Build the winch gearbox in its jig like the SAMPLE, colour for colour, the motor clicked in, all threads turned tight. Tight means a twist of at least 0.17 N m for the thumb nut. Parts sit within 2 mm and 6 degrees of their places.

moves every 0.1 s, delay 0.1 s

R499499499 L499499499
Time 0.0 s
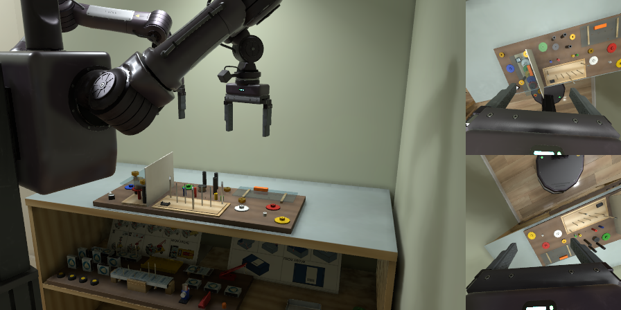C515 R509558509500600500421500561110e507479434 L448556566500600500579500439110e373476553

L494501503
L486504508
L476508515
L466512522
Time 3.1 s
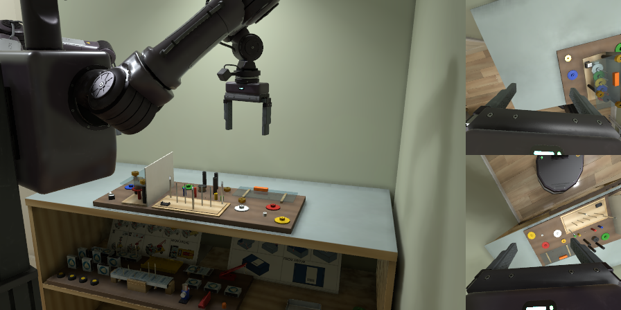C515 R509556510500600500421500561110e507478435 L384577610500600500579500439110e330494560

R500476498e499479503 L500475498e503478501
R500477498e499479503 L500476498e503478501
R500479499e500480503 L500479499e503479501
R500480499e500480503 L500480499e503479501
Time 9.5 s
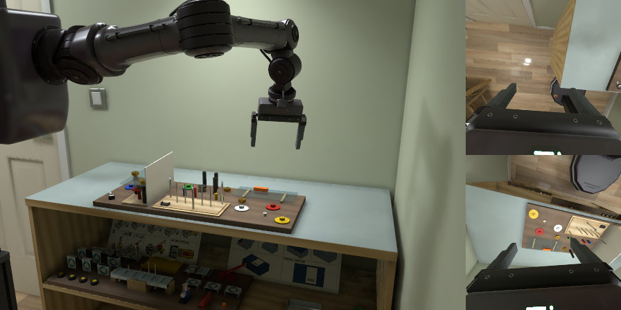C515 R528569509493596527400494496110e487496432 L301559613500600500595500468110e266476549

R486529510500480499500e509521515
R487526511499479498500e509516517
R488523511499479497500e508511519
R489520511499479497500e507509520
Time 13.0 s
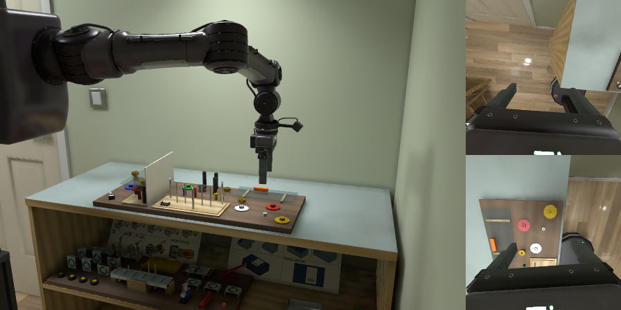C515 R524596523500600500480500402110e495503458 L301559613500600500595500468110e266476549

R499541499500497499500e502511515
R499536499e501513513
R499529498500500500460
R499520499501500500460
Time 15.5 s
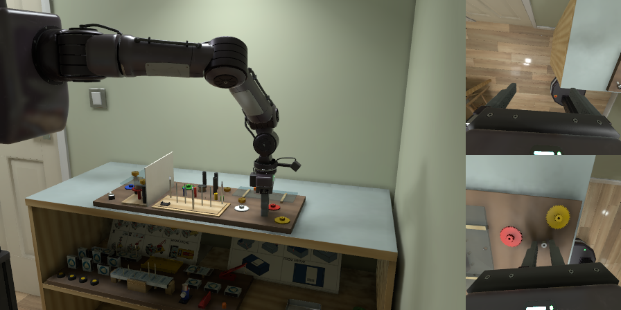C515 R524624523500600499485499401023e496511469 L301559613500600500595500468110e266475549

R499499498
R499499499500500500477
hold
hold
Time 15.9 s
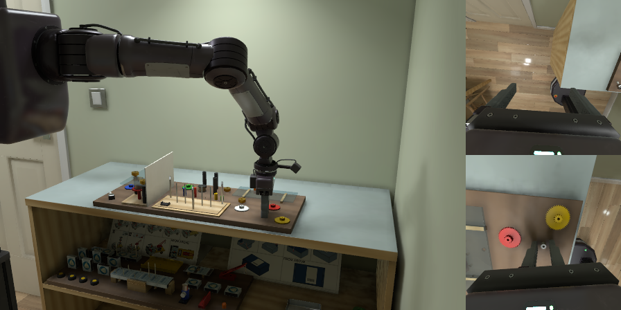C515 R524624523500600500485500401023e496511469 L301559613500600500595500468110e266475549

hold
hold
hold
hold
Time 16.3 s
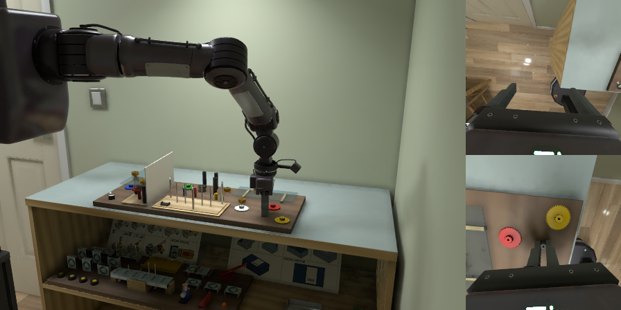C515 R524624523500600500485500401010e496511469 L301559613500600500595500468110e266475549

hold
R499491499
R498481499
R494470501
R487464503
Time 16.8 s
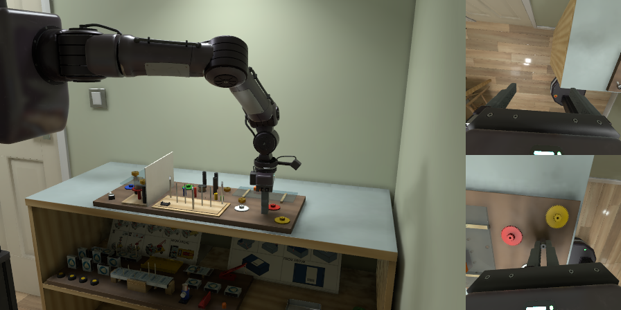C515 R523620523500600500485500401010e496510466 L301559613500600500595500468110e266475549

R475465507
R464470511
R458478513
R455486514e500494509 Le503499502
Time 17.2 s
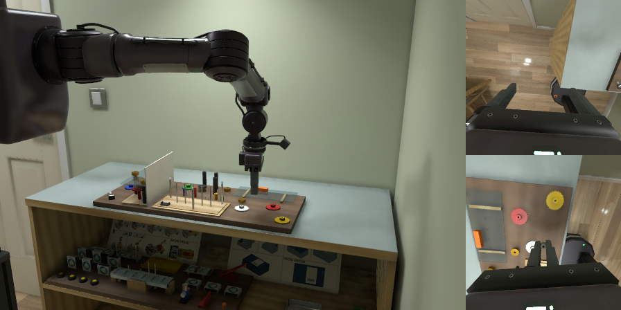C515 R511604527500600500485501401010e496506460 L301559613500600500595500468110e266475549

R453491515
R452494515
R452498515
R453499515
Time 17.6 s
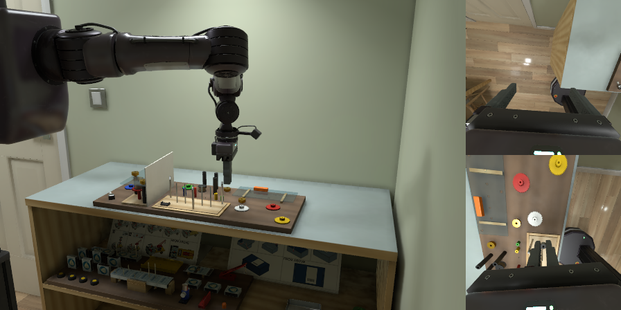C515 R493601533500600500485500401010e496505464 L301559613500600500595500468110e266475549

R453499515
R453499515e496496532
R456500514
R460500512
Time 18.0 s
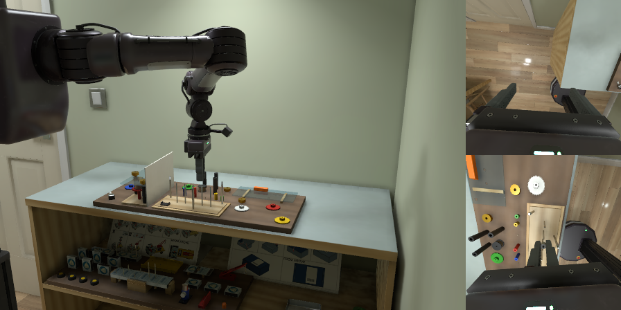C515 R472601540500600500485500401010e495504475 L301559613500600500595500468110e266475549

R467501509
R474503507
R483504505
R491506502
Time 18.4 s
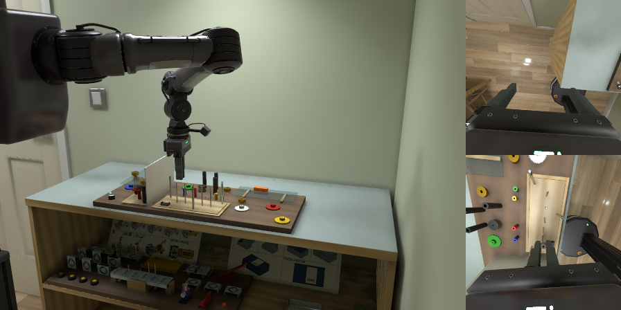C515 R457602545500600500485500401010e492504486 L300559613500600500595500468110e266475549

R497504500
hold
hold
hold
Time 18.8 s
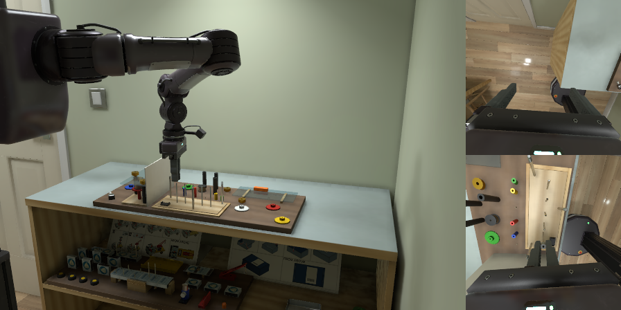C515 R455603546500600500485500401010e492505489 L300559613500600500595500468110e266475549

hold
hold
hold
R501500499
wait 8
R501503499
R501507499
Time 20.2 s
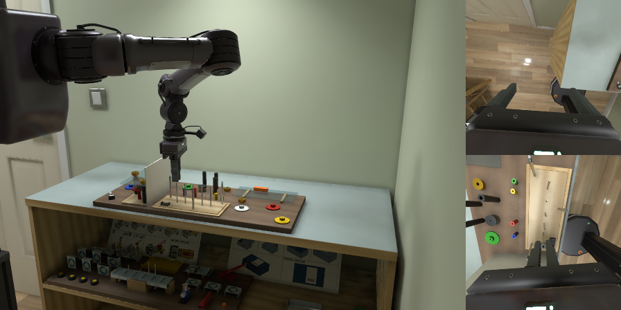C515 R455604546500600500485500401010e492505488 L300559613500600500595500468110e266475549

R500513498
R500518498
R500523499
R500526499500500500500e496507511
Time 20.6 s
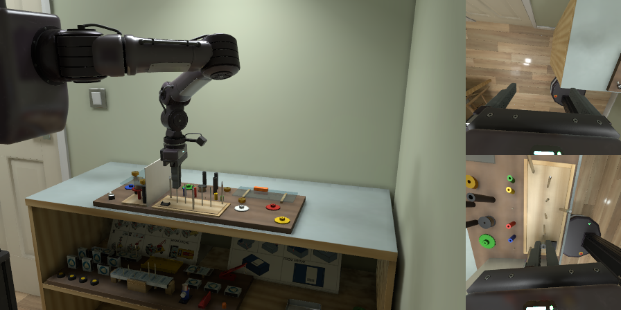C515 R455611546500600500485500401010e491508490 L300559613500600500595500468110e266475549

R500524499e496507510
R500519499
R500513498
R500507498500500500510
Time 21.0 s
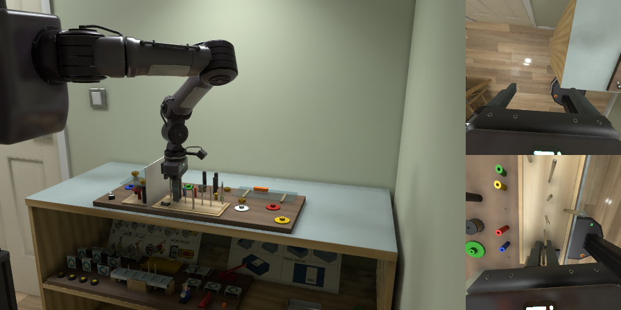C515 R455621546500600500485500401010e490512493 L300559613500600500595500468110e266476549

R500502499500500500508
hold
R500499499
hold
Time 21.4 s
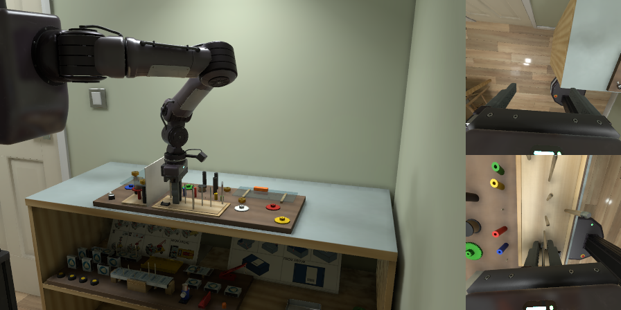C515 R455622546500600500485500401018e490512494 L300559613500600500595500468110e266476549

hold
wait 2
R500490499
R500479499
R500465499501500500500
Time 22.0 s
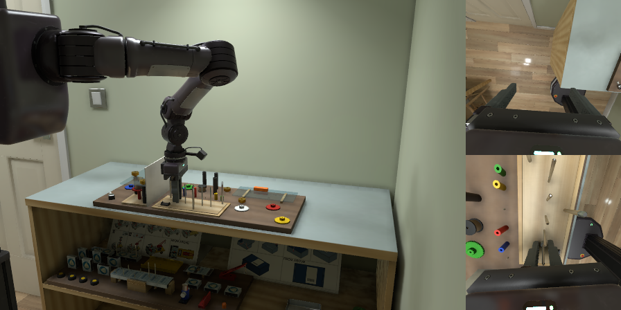C515 R455619546500600500485500401018e490512493 L300559613500600500595500468110e266476549

R501457501500500500505
R503463515
R506476530e492489521
R508490543e486493533
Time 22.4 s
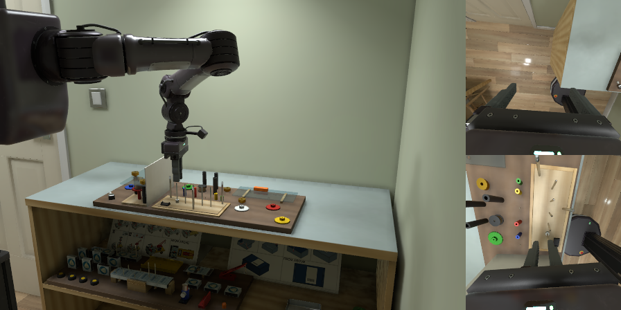C515 R456603550500600500485500401018e491506491 L300559613500600500595500468110e266476549

R508501547e483499537
R505517529e487508527
R502528509e491513515
R501526498
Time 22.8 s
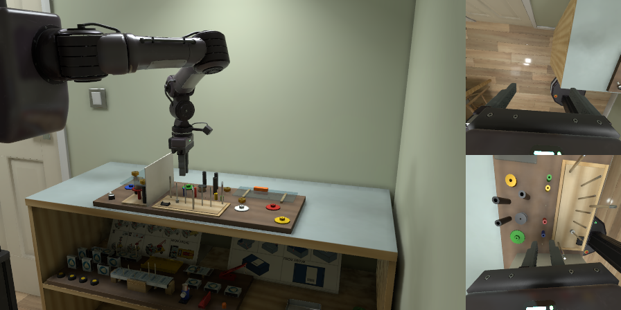C515 R459609566500600499485499401023e484507504 L300560614500600499595500468110e266476549

R500517497
R501509497501500500500
hold
hold
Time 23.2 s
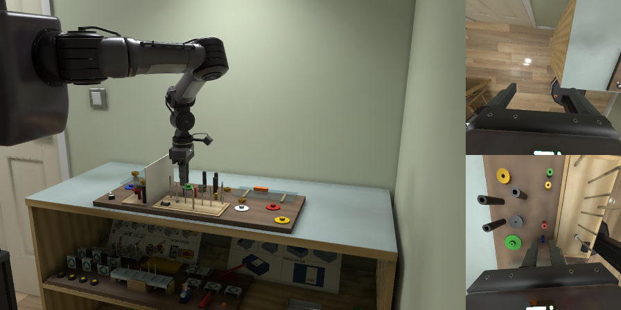C515 R459613566500600500485500401023e484509505 L300559613500600500595500468110e266476549

R500500499
R500501499
R500506499
R500512498
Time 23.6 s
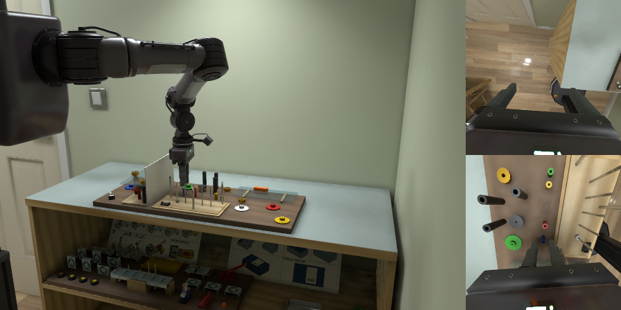C515 R459614566500600500485500401023e484509505 L300559613500600500595500468110e266476549

R501515498
R501513499
R500507499
hold
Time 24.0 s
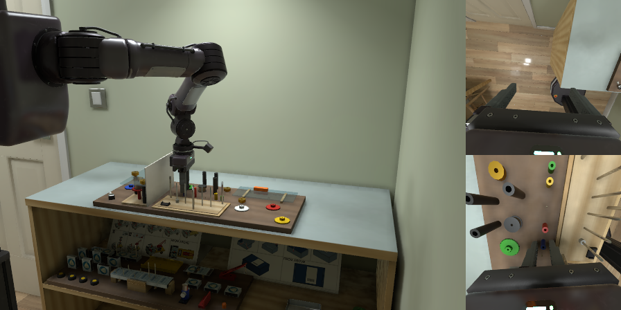C515 R459620566500600500485500401023e483513506 L300559613500600500595500468110e266476549

R500499499
R500499499500500500477
hold
hold
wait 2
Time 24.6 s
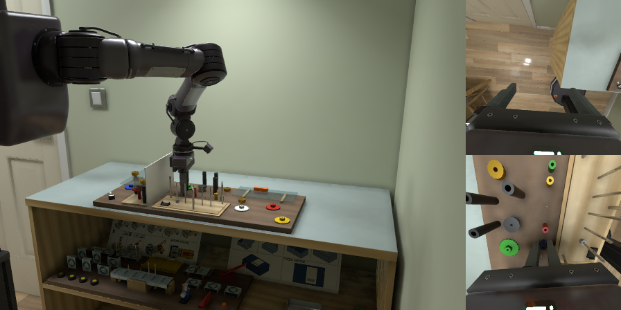C515 R459620566500600500485500401010e483513507 L300559613500600500595500468110e266476549

hold
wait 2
R500490499
R501479498501500500500
R503465494
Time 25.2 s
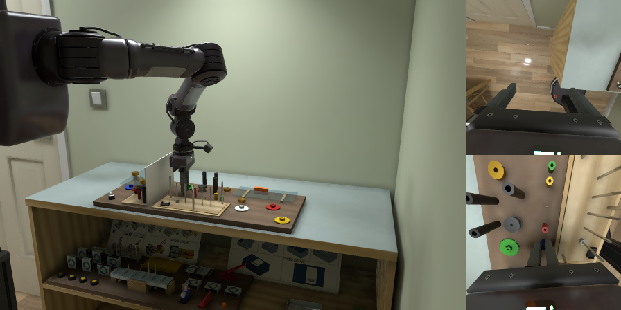C515 R459619566500600500485500401010e483512506 L300559613500600500595500468110e266476549

R506457488
R513459477
R520469466e514484467
R524482460
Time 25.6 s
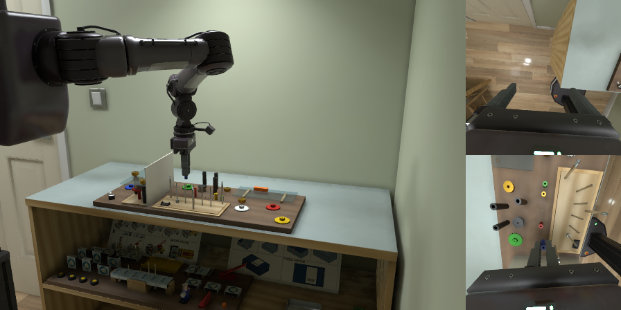C515 R463600559500600501485501401010e490503492 L300559613500600500595500468110e266476548

R524494458
R521501463
R517503471
R511505480
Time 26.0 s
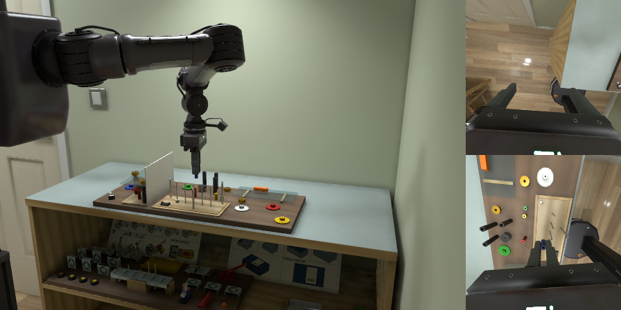C515 R473598543500600501485501401010e495504475 L301559613500600500595500468110e266476549

R506506488
R502504495
R500501498
R500500499500501500500
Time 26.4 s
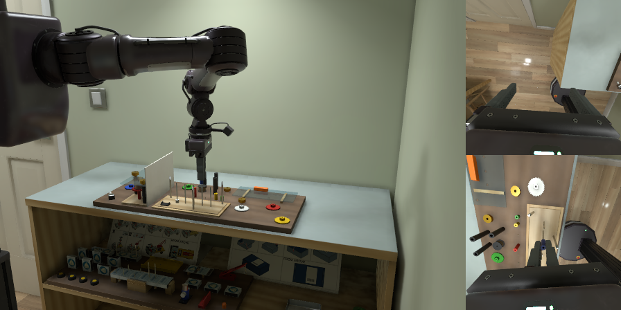C515 R476600539500600500485500401010e495505472 L300559613500600500595500468110e266476549

hold
hold
R500502499
R500507500
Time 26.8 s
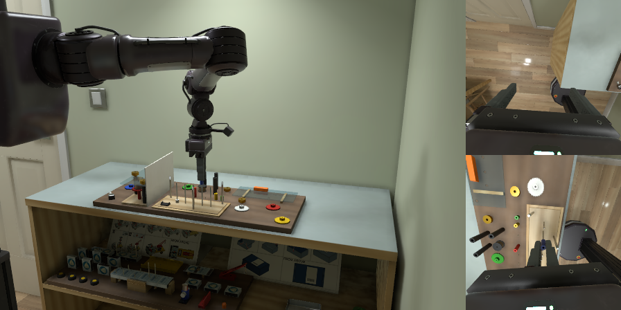C515 R476600539500600500484500401010e495505472 L300559613500600500595500468110e266476549

R500513500
R500518499
R500523498500500500500
R500525499
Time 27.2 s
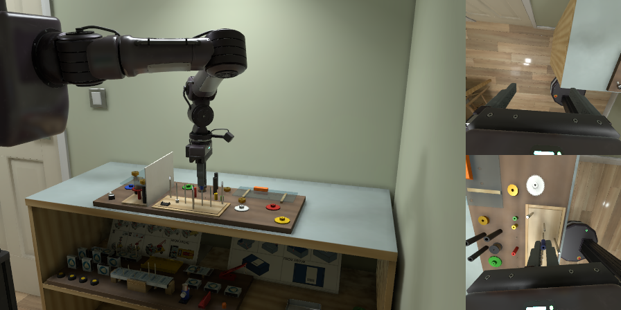C515 R476606539500600500484500401010e495506474 L300559613500600500595500468110e266476549

R500524499
R499520499e498504512
R500512499
R500505499500500500510
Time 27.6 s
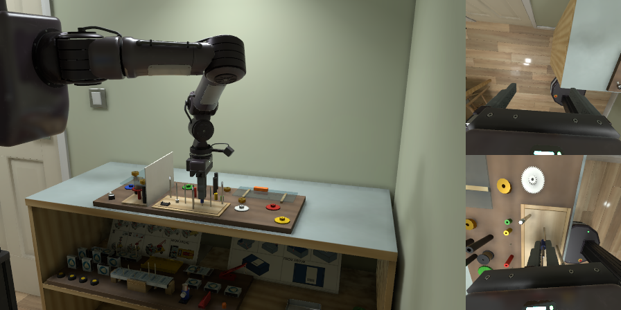C515 R476617539500600500484500401010e494509478 L301559613500600500595500468110e266476549

R500502499500500500509
hold
hold
hold
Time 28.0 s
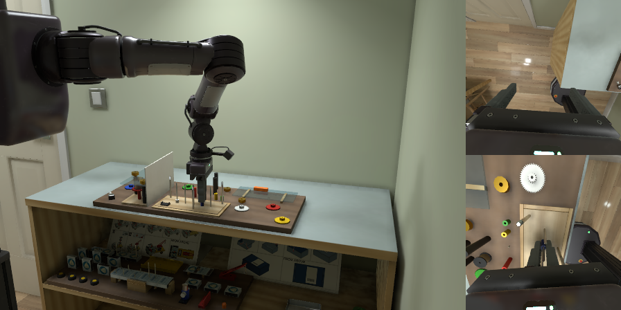C515 R476618539500600500484500401014e494509479 L300559613500600500595500468110e266476549

hold
hold
hold
R500490498
R500480499
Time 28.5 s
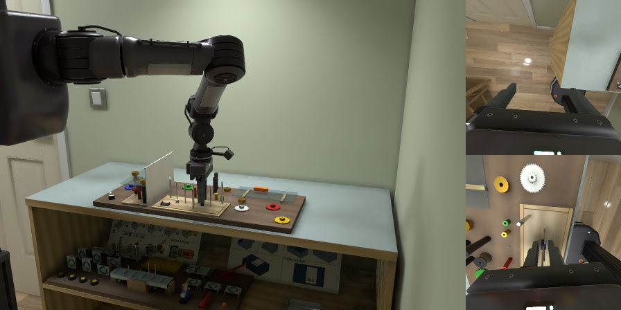C515 R476617539500600500484500401019e495509478 L300559613500600500595500468110e266476549

R499468499
R501461502500500500504
R510472517
R519488533
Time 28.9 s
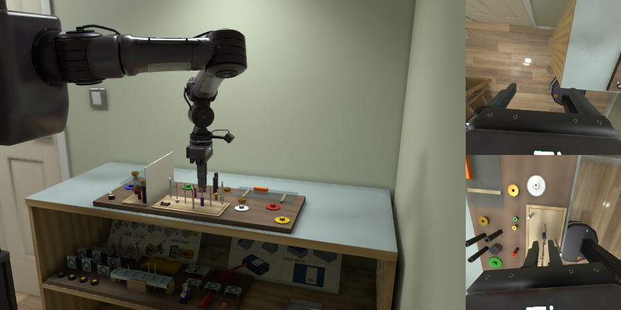C515 R477604540500600500484500401019e495506474 L300559613500600500595500468110e266476549

R522501540e491495540
R521509536e489499539
R513518521
R503526505
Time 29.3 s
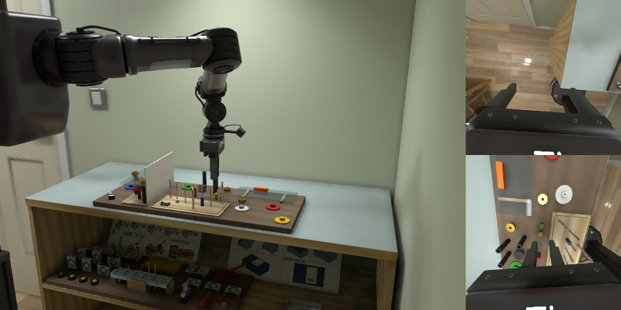C515 R486606557500600499484499401023e492504488 L301560614500600499595500468110e266476549

R500524497501499499500
R500516496
R500508498
hold
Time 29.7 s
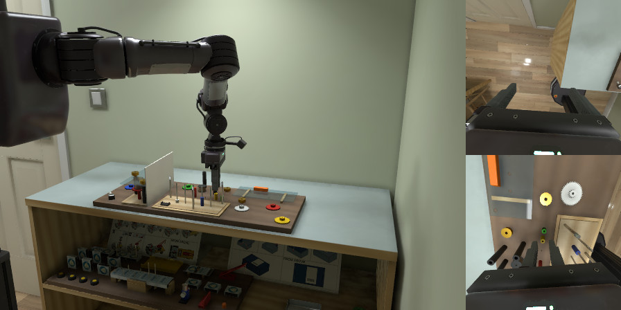C515 R486615556500600500485500401023e491508492 L300559613500600500595500468110e266476548

hold
hold
hold
hold
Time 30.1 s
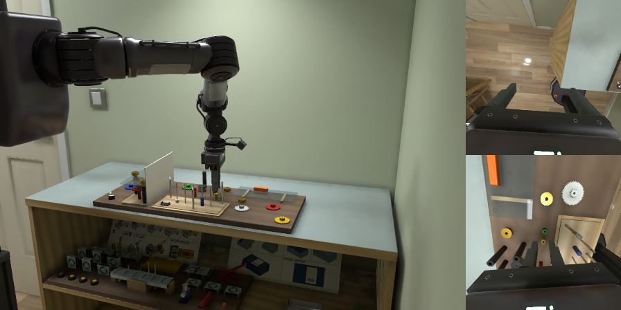C515 R486615557500600500485500401023e491509492 L300559613500600500595500468110e266476549

hold
R499499499
hold
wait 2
R500506499
